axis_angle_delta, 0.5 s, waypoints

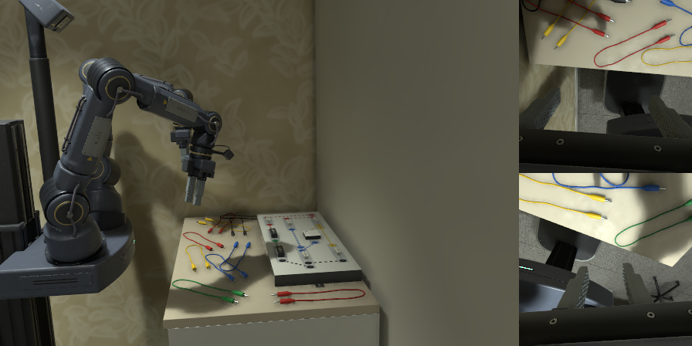R 381 -83 1019, -22 -12 -97, 48 -88 0, 41. L 343 256 1067, 0 0 -100, 0 -100 0, 110. Base. Camera 463 -1474 1371, 8 98 -20, 100 -9 -3

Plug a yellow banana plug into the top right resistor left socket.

right position: 1.1 0.9 -5.0; rotation: -0.27 0.35 0.90 21.7; gripper: 2.6
left position: 0.0 0.0 0.1; rotation: 0.97 0.23 0.13 0.1
base: 0.0 0.0 0.0
